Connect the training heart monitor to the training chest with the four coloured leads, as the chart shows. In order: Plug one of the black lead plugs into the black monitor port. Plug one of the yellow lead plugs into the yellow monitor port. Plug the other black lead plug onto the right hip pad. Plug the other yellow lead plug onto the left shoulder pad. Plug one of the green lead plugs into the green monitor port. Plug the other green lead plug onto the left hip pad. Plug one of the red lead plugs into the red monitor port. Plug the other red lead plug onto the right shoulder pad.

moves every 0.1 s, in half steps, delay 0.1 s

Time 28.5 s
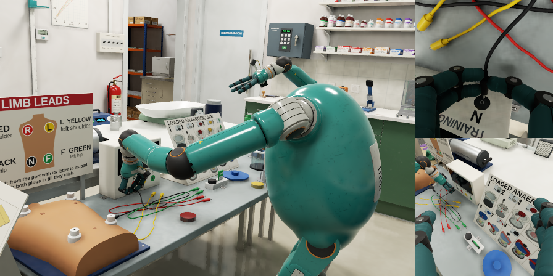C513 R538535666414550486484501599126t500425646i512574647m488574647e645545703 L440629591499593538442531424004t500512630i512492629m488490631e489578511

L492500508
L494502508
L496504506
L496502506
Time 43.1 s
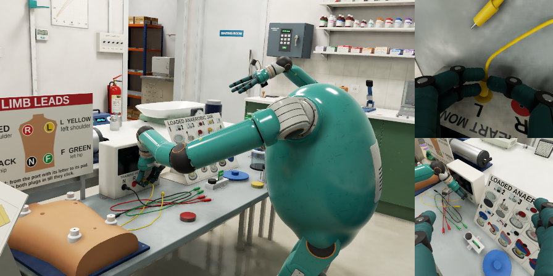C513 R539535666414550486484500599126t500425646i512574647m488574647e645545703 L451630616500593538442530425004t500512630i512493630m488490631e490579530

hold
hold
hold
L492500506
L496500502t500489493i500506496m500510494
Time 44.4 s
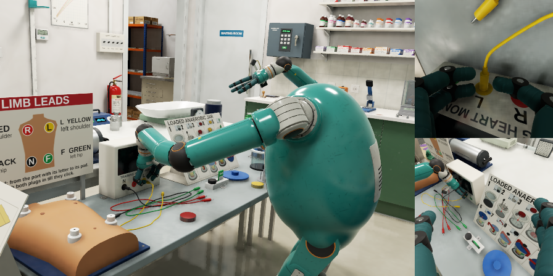C513 R539535666414550486484501599126t500425646i512574647m488574647e645545703 L450627616499593538442530425020t500519629i512482630m488483630e490578530

L493448482498490500500
L495452478496478498500t500499500
L495462472496470498500
L494472466494466498500
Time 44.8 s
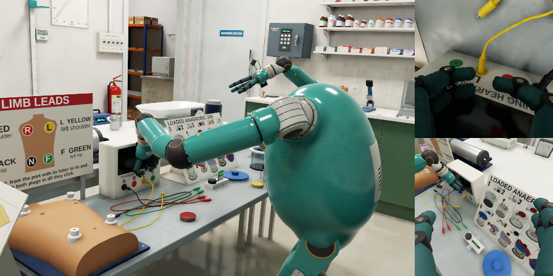C513 R539535666414550486484501599126t500425646i512574647m488574647e645545703 L448617611496593536451530418019t500519629i512482630m488483630e487574526

L494480462494466498500
L490482459494464500500
L490488457494464498500
L488492457494464498500
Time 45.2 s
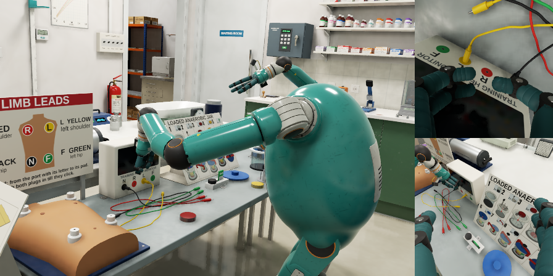C513 R538535666414550486484501599126t500425646i512574647m488574647e645545703 L446612602487594530475527407019t500518629i512482630m488483630e487573520

L488496455494464498500
L488496453494464500500
L490500453494466500500
L489502451494466498500
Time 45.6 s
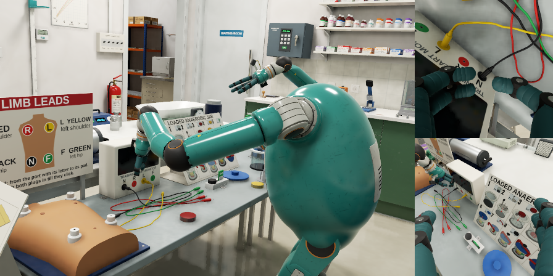C513 R538535666414550486484501599126t500425646i512574647m488574647e645545703 L444611592481596522502523403019t500518629i512482630m488483630e487573514

L487504451494464498500
L487504451494464498500
L489508451494464498500
L487510451494464500500
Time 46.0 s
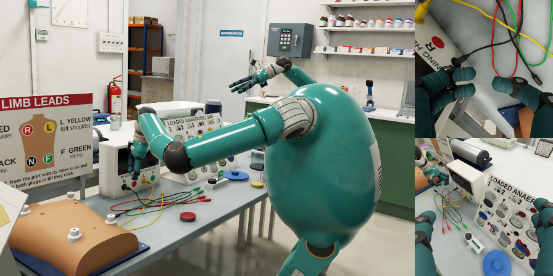C513 R538535666414550486484501599126t500425646i512574647m488574647e645545703 L441612581478597513528519406019t500518629i512482630m488483630e488573509

L485510451494464500500
L487512451494464498500
L486516453494466498500
L486518453494466498500
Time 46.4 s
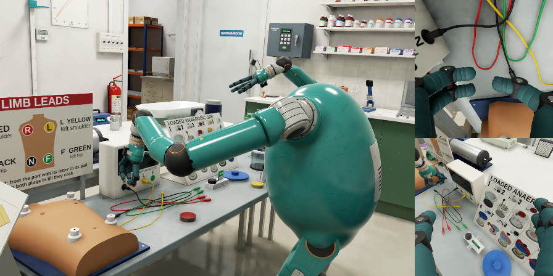C513 R539535666414550486484501599126t500425646i512574647m488574647e645545703 L438615570477597503553515416019t500518629i512482630m488483630e489573505

L486520453494464500500
L488522455494464500500
L488526459494464498500
L488530461494464498500
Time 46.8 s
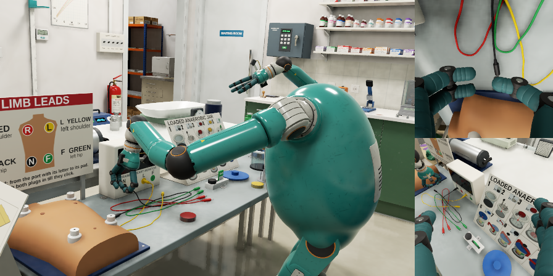C513 R539535666414550486484501599126t500425646i512574647m488574647e645545703 L435619560479597493573511433019t500518629i512482630m488483630e490575503

L490532467494470500500
L493532476494476500500
L497532484498484500500
L497530490
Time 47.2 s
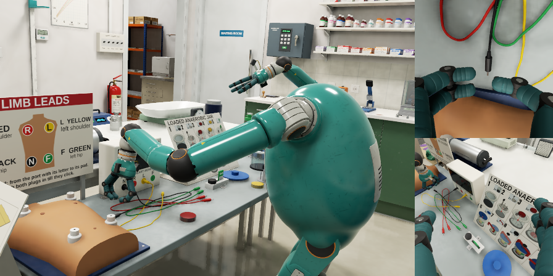C513 R539535666414550486484501599126t500425646i512574647m488574647e645545703 L433626553482597485586508450019t500518629i512482630m488483630e491577504

L498518496
hold
hold
hold
L500508500
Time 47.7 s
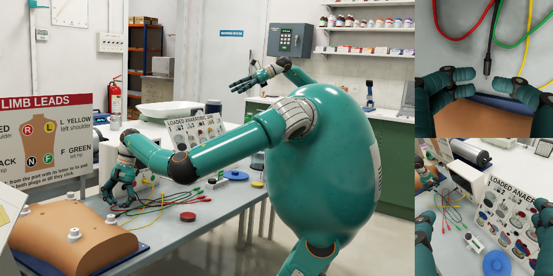C513 R539535666414550486484501599126t500425646i512574647m488574647e645545703 L433630552482597485587509451019t500518629i512482630m488483630e491578504

L502516500498500500500
L504522502
L502526502
L502528500
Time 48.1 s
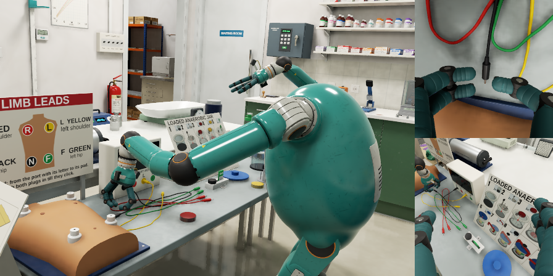C513 R538535666414550486484501599126t500425646i512574647m488574647e645545703 L433633553482597484587508451019t500518629i512482630m488483630e492580504

L502526500
L500522502
L500518502
L500514500
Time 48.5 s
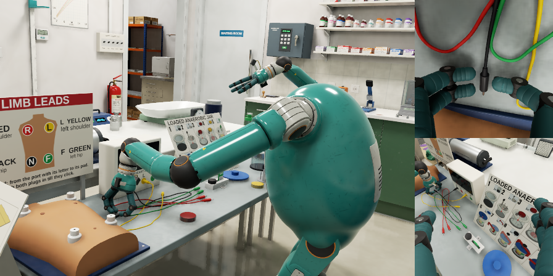C513 R539535666414550486484501599126t500425646i512574647m488574647e645545703 L434638553482597484587508451019t500518629i512482630m488483630e493582505

L500508498
L502506498
hold
Lt500501501i500500501
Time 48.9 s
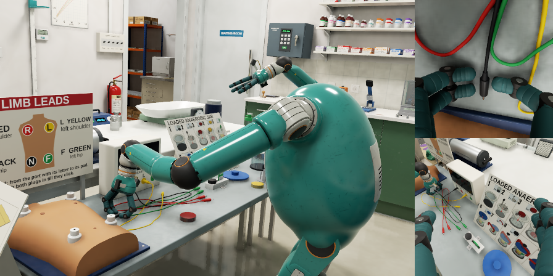C513 R539535666414550486484501599126t500425646i512574647m488574647e645545703 L433639553482597485587508451018t500518629i512483630m488483630e493582505

hold
Lt500497501i500503501m500504500
Lt500496501i500504501
Lm500505500
Lt500497500i500504501m500505500
Lt500497500i500504501m500505500
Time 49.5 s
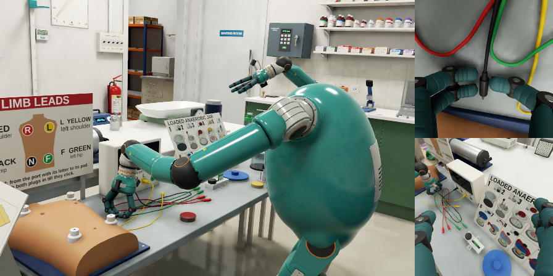C513 R539535666414550486484501599126t500425646i512574647m488574647e645545703 L434639553482597485587508451011t500514629i512486630m488486630e493582505

Li500504501m500505500
Lt500502500i500504501m500499500
Lt500501500i500499501m500501500
Lt500497498i500501500m500503498
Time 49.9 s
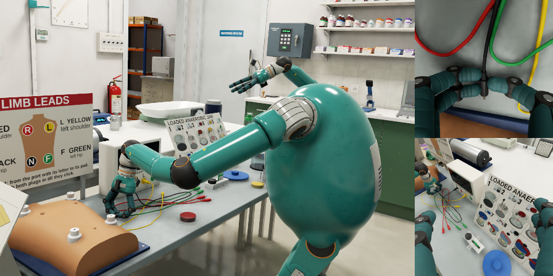C513 R539535666414550486484501599126t500425646i512574647m488574647e645545703 L433639553482597485587508451007t500513629i512490630m488489631e493582505

Li500499500
Lt500497499i500500501m500503499
hold
hold
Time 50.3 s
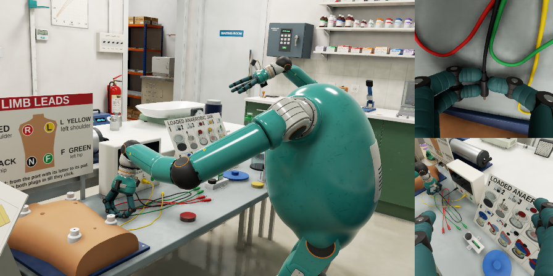C513 R539535666414550486484501599126t500425646i512574647m488574647e645545703 L434640553482597485587508451006t500513629i512490629m488490630e493582505

hold
Li500501500
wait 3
L500502500
L500494500
L500484500
L498466500500498500500e490482493
L498454498504496500500t500497498i500502499m500504498e491478487
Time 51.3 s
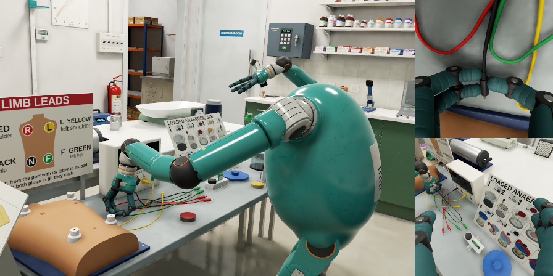C513 R538535666414550486484501599126t500425646i512574647m488574647e645545703 L434637553482597484587508451006t500513629i512489629m488490631e493582505

L498448492512492501500t500496498i500503499
L499442484522488501500
L497438472528484501500t500495498i500503499m500505498
L496434462530482502500t500494497
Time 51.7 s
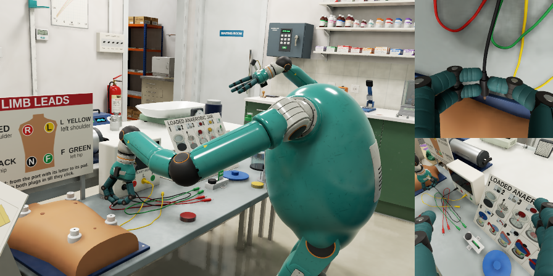C513 R539535666414550486484501599126t500425646i512574647m488574647e645545703 L433625551482598495590514459006t500513629i512490629m488490631e492578499

L494434456532482502500i500504498m500506497
L495438452532482502500t500493496m500507496
L495440448532482502500
L495444444532482502500t500492496i500505498m500508496
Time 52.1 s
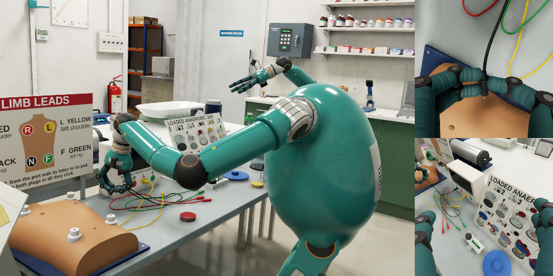C513 R539535666414550486484501599126t500425646i512574647m488574647e645545703 L432611541480597516594524476005t500512629i512490630m488490631e497575485

L495448442532482504500
L495450442532482504500t500491495i500506498m500509496
L493454440530482502500
L493458438530482502500t500490494i500507497m500510495
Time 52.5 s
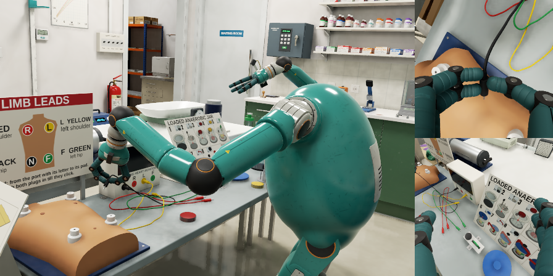C513 R539535666414550486484501599126t500425646i512574647m488574647e645545703 L431599529474590535595529496005t500512630i512491630m488490631e505574472

L493460438532482504500t500489493i500507496m500511494
L495464438532482504500
L495468438532482502500
L493472436532482502500
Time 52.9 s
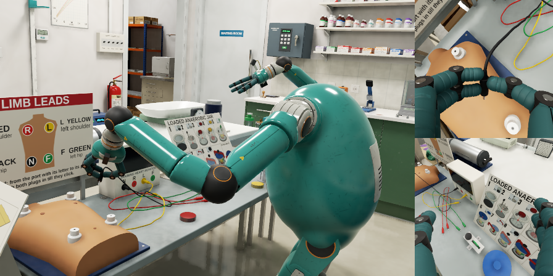C513 R539535666414550486484501599126t500425646i512574647m488574647e645545703 L429590515466579551594530516004t500512630i512492630m488490631e513575464

L493476436532482502500
L495480436530482504500
L495484438530482504500
L493488438532482502500
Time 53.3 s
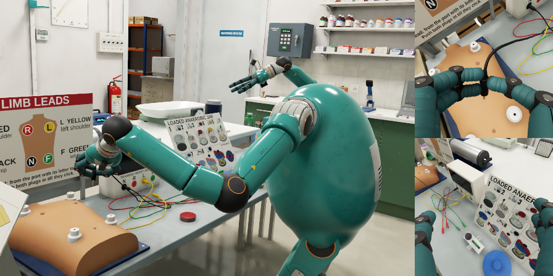C513 R538535666414550486484501599126t500425646i512574647m488574647e645545703 L428585501457564563590526535004t500512630i512492630m488490631e520579461

L493494438532482502500
L495500440532482504500
L495506442530482504500
L495512444530482504500
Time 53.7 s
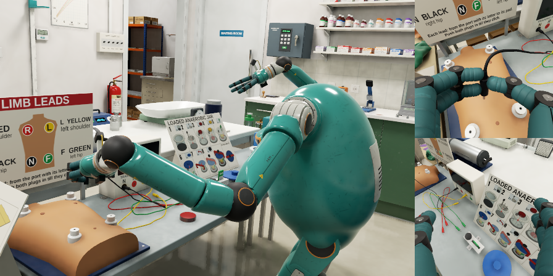C513 R538535666414550486484501599126t500425646i512574647m488574647e645545703 L427584488447547571584516552004t500512630i512492630m488490631e525584461

L495520446532482502500
L497528450530482502500
L496534462524484503500
L497540472518488503500
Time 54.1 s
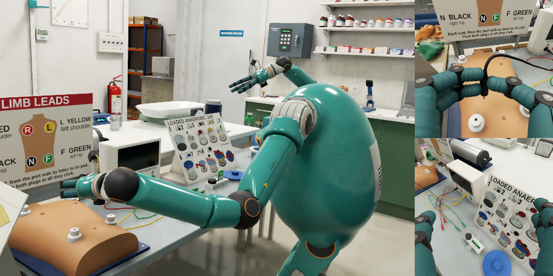C513 R538535666414550486484501599126t500425646i512574647m488574647e645545703 L425588477437530572576504565004t500512630i512492630m488490631e528590463

L499538482512494501500
L499534488
L500520496
L500506500
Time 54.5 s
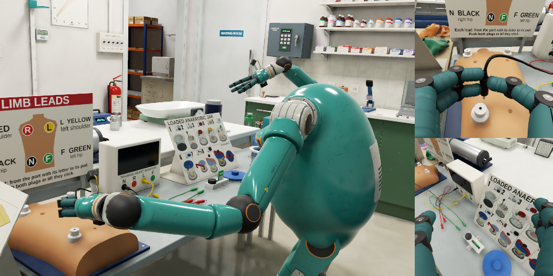C513 R538535666414550486484501599126t500425646i512574647m488574647e645545703 L425596473434524571573500568004t500512630i512492630m488490631e529594466

hold
hold
hold
hold
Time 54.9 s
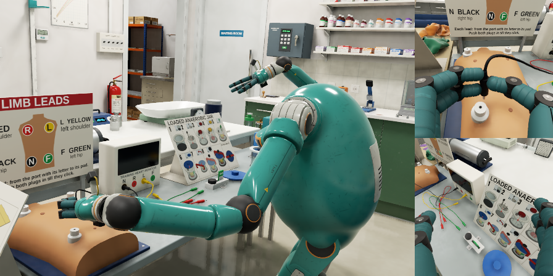C513 R539535666414550486484501599126t500425646i512574647m488574647e645545703 L425596473434524571573500568004t500512630i512492630m488490631e529594466

L500508500500500502500
L498516498500500504500
L498524498500500506500
L498526500500500506500
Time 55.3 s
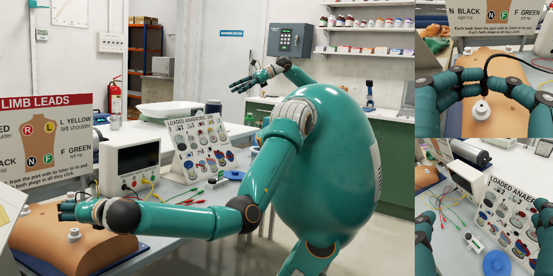C513 R539535666414550486484501599126t500425646i512574647m488574647e645545703 L425598473433523571573502568004t500512630i512492630m488490631e529595466

L498522500502500504500
L498516498
L498512500500500502500
L498510502
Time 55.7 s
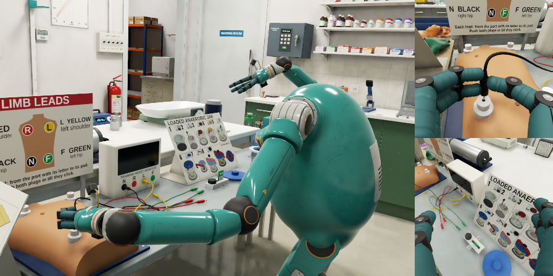C513 R538535666414550486484501599126t500425646i512574647m488574647e645545703 L424603473433521571573503568004t500512630i512492630m488490631e528596468

L498508502
L498506502
L498506502
L498506502
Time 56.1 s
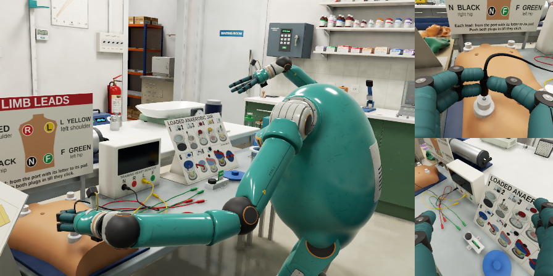C513 R539535666414550486484501599126t500425646i512574647m488574647e645545703 L424604473433521571573504568004t500512630i512492630m488490631e528597469

L498508502
L500508500
hold
hold
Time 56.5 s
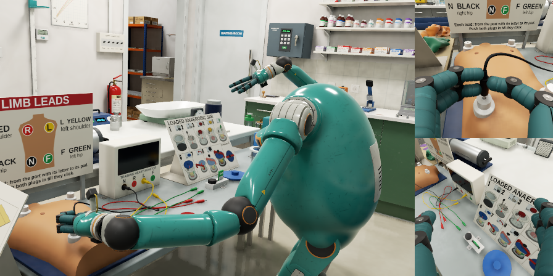C513 R539535666414550486484501599126t500425646i512574647m488574647e645545703 L424605473433520571573504568004t500512630i512492630m488490631e528597469

Lt500487491i500508495m500512493
Lt500486490i500510494m500513492
Lt500484490i500511494m500514492
hold
L500504498t500484489
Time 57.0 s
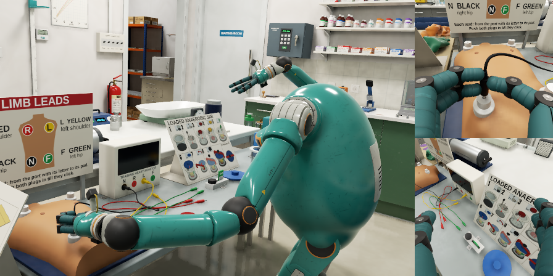C513 R539535666414550486484501599126t500425646i512574647m488574647e645545703 L424605473433521571573504568004t500512630i512492630m488490631e528597469

L500506498m500515492
L500510498
L500512498
L500514498
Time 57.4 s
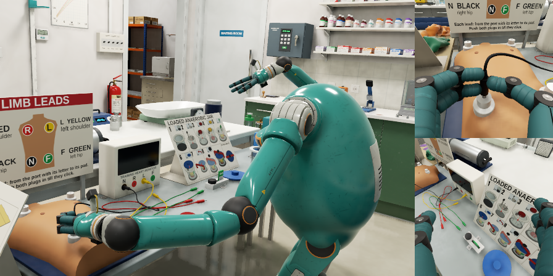C513 R539535666414550486484501599126t500425646i512574647m488574647e645545703 L424606473433520571573504568004t500512630i512492630m488490632e528597469

L500514500
L500516500
L500518498
L500522498
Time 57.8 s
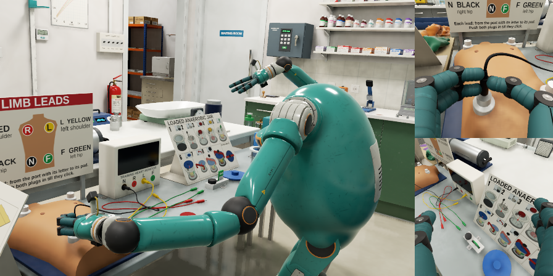C513 R539535666414550486484501599126t500425646i512574647m488574647e645545703 L424607473433520571573504568004t500512630i512492630m488490632e527597470

L500524498
hold
hold
hold
